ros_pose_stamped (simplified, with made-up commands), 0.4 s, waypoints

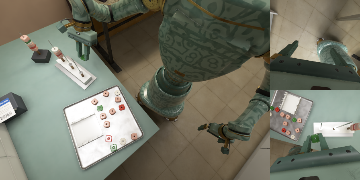R 404 -414 935, 43 6 -90, 12 -99 -1, 27. L 305 323 674, 0 0 -100, 0 -100 0, 110. Base. Camera 606 -28 1413, -37 -19 -91, -54 84 5
right_pose: {position: {x: 0.4039, y: -0.4144, z: 0.9353}, orientation: {x: -0.973, y: -0.057, z: -0.225, w: 0.016}}
right_gripper: {position: 0.0267}
left_pose: {position: {x: 0.3047, y: 0.3226, z: 0.6736}, orientation: {x: 1.000, y: 0.000, z: 0.000, w: 0.000}}
left_gripper: {position: 0.1100}
base: {forward: 0.0000, left: 0.0000, turn_left: 0.000}

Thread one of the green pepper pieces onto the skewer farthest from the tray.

right_pose: {position: {x: 0.4082, y: -0.5103, z: 0.9677}, orientation: {x: -0.974, y: 0.017, z: -0.225, w: -0.003}}
right_gripper: {position: 0.0223}
left_pose: {position: {x: 0.3049, y: 0.3227, z: 0.6736}, orientation: {x: 1.000, y: 0.000, z: 0.000, w: 0.000}}
